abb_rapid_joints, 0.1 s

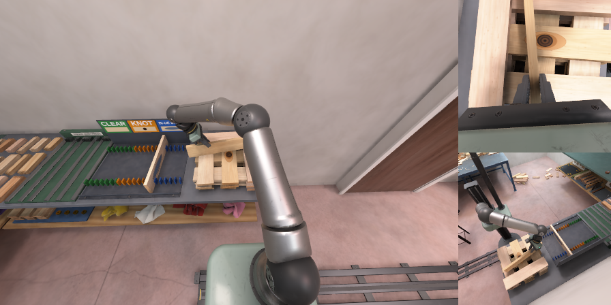R joints -8 55 47 73 120 -91 -39, 586 240 173, 9 -50 -86, -98 -18 0, 16. Torso joints 579. Base. Camera 11 148 739, 67 -2 -74, -3 -100 0
MoveAbsJ [-8.2,55.5,47.0,73.2,119.5,-91.3,-39.3], vmax, fine, tool0;
g_MoveTo 16.0;
Set_torso [578.8];
Set_base [0.0,0.0,0.0];

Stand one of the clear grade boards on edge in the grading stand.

MoveAbsJ [-12.5,56.9,43.7,71.1,116.5,-95.8,-38.8], vmax, fine, tool0;
g_MoveTo 0.2;
